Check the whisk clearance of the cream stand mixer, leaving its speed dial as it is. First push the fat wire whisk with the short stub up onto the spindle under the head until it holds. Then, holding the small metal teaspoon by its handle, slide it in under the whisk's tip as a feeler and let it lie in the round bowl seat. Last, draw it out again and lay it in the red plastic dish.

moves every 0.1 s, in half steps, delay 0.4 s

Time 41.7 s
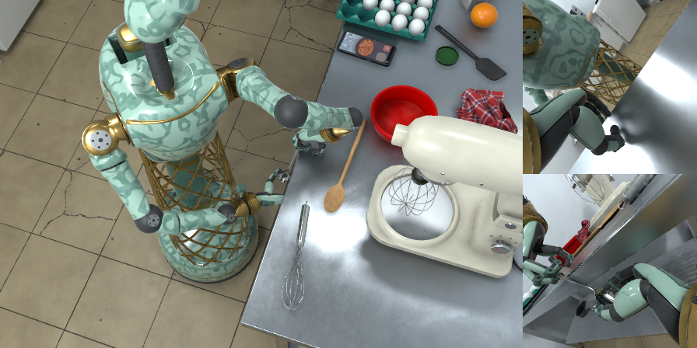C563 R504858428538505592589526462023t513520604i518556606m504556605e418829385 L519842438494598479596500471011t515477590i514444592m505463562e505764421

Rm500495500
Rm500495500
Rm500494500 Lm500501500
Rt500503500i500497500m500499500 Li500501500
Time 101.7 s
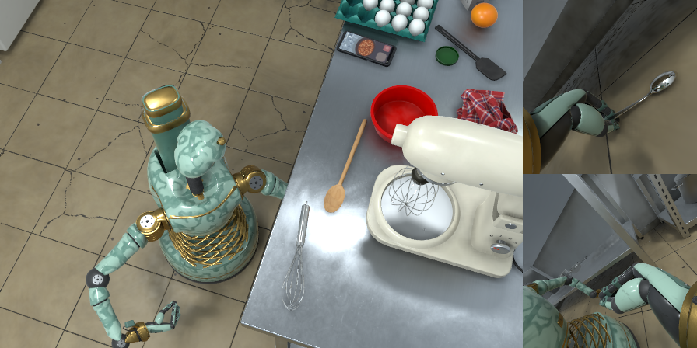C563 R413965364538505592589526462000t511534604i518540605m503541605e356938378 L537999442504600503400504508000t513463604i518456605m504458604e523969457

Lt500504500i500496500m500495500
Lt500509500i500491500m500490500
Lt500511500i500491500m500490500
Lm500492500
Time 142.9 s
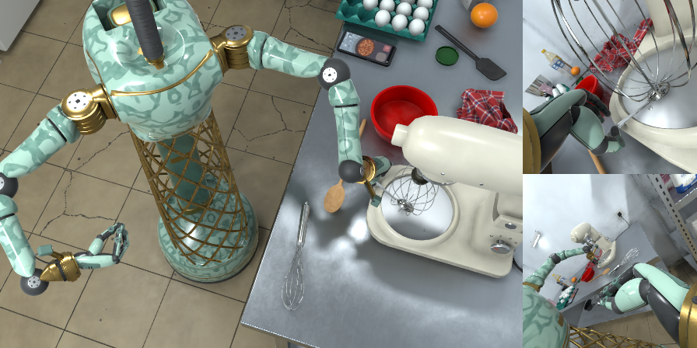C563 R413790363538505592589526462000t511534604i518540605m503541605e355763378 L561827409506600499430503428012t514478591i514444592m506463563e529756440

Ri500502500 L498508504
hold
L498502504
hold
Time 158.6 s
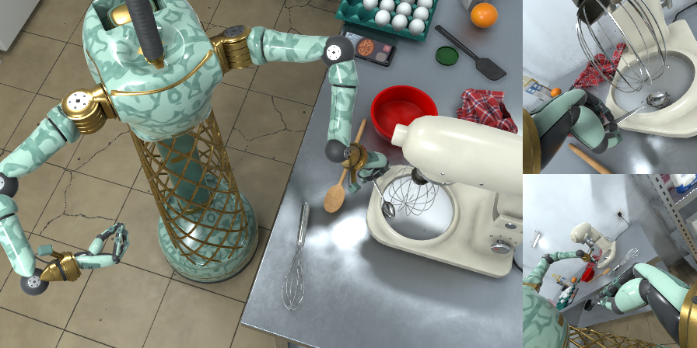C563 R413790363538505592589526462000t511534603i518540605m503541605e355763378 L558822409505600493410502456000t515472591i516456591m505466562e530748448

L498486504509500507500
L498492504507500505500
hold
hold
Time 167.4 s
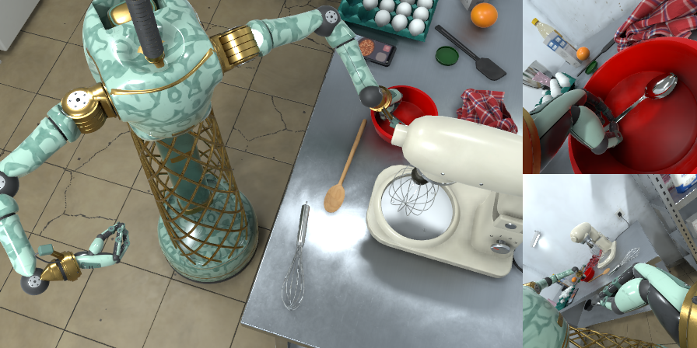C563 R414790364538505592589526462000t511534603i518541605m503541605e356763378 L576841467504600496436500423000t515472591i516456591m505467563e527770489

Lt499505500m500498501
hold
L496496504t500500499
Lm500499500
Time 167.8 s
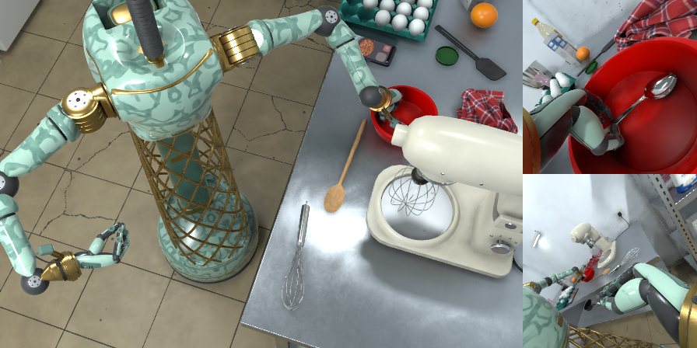C563 R414790364538505592589526462000t511534603i518541605m503541605e356763378 L576841467504600496436500423005t515476591i516451591m505466562e527770489

hold
hold
hold
hold
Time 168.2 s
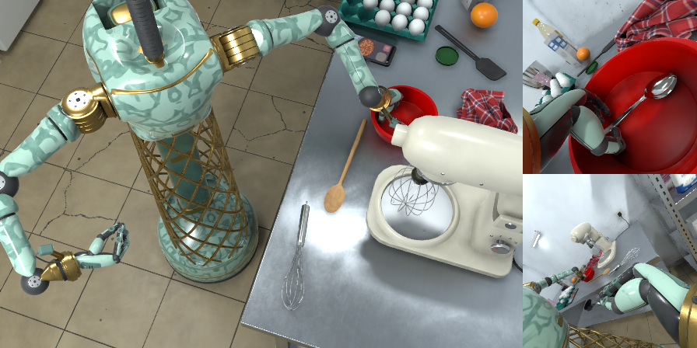C563 R414790364538505592589526462000t511534603i518541605m503541605e356763378 L576841467504600496436500423014t514480590i515442591m505464563e527770489

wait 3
L498490502
Ri500500499 L498482500
Rt501503500 L500470500
L502460498
L502448498
L500440500
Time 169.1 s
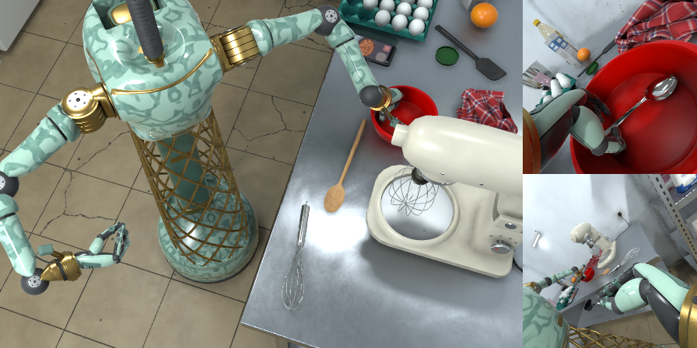C563 R414790364538505592589526462000t511534603i518541605m503541605e356763378 L576839466504600496436500423014t514479590i515442591m505463562e527770489

L492432501
L482426500
Rt501503499 L464428502
L450434503
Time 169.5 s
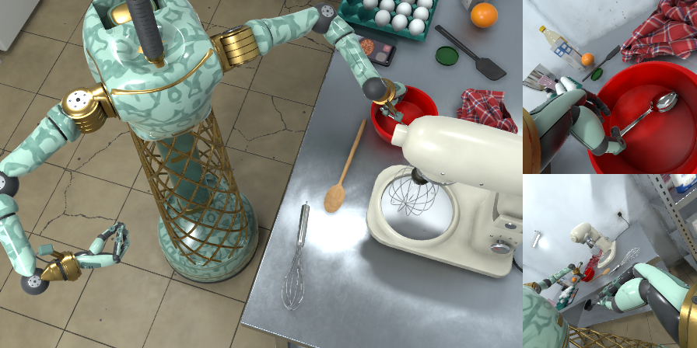C563 R414790364538505592589526462000t511534604i518540605m503541605e356763378 L577828466504600496436500423014t514479590i515442591m505463562e525772492

L442440504
L442444504e492480519
L454458502e498456518
L470474501e501460510
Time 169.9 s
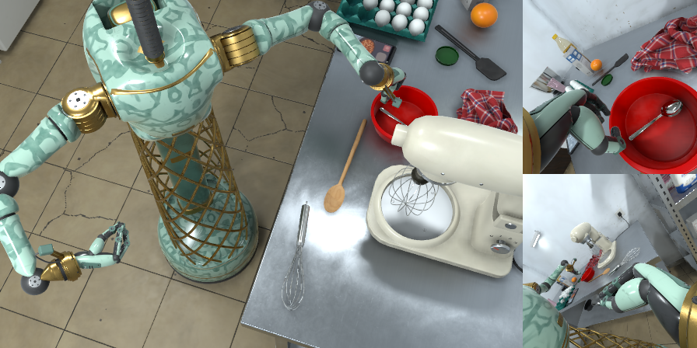C563 R414790364538505592589526462000t511534604i518540605m503541605e356763378 L570813466505600496436500423014t514479590i515442591m505463562e521774496

L486488499e502476504
hold
hold
L498500502
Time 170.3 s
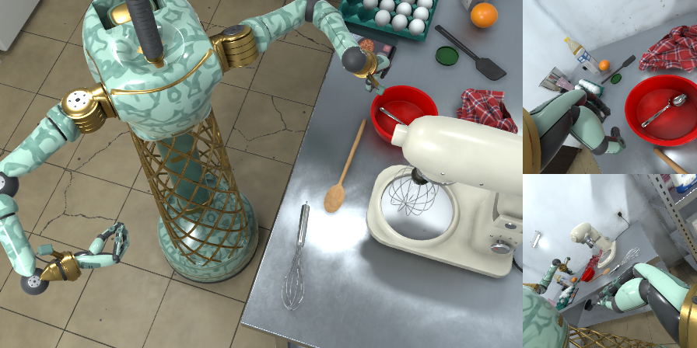C563 R413790364538505592589526462000t511534604i518540605m503541605e356763378 L561803467505600496436500423014t514479590i515442591m505463562e520769500

Ri501501500
hold
hold
Ri500502500 L498502500
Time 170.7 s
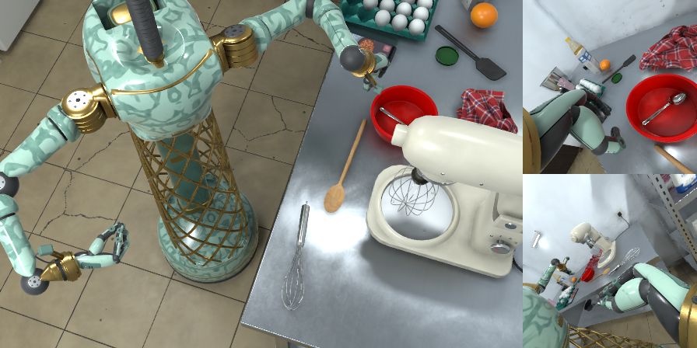C563 R414790363538505592589526462000t511534604i518540605m503541605e356763378 L560803466504600496436500423014t514479590i515442591m505463562e520768500

hold
hold
hold
hold
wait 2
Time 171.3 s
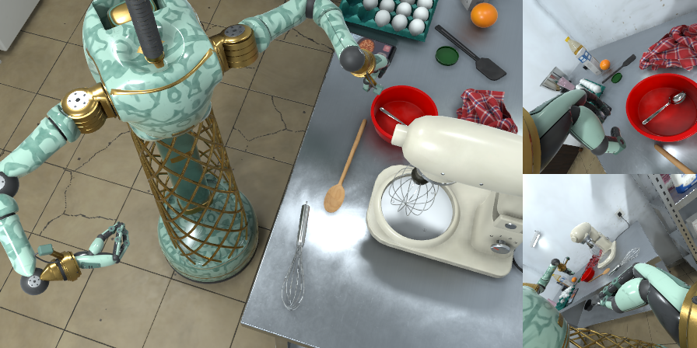C563 R413790363538505592589526462000t511534604i518540605m503541605e356763378 L560803466504600496436500423014t514479590i515442591m505463562e520768500

Rt501502499
hold
hold
hold
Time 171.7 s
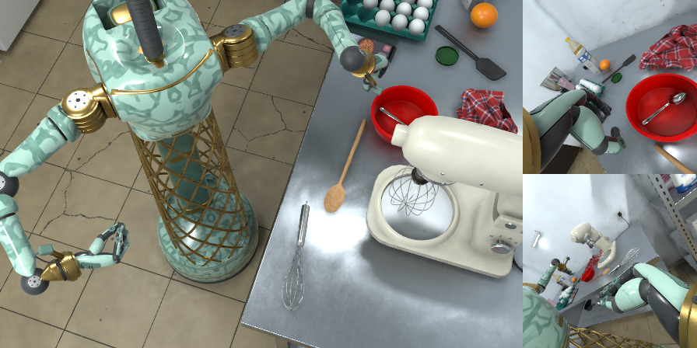C563 R413790364538505592589526462000t511534604i518540605m503541605e356763378 L560803466504600496436500423014t514479590i515442591m505463562e520768500

hold
hold
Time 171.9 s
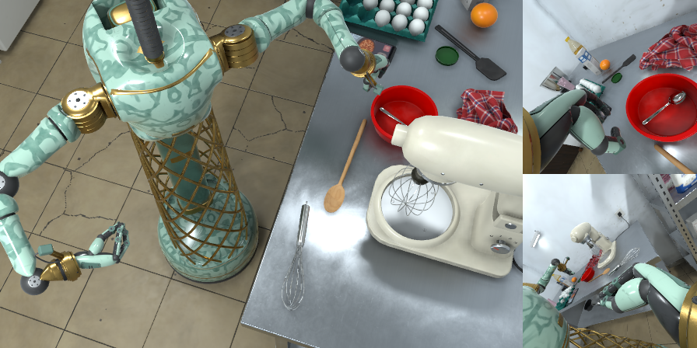C563 R413790364538505592589526462000t511534604i518540605m503541605e356763378 L560803466504600496436500423014t514479590i515442591m505463562e520768500

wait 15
Ri500501500
done
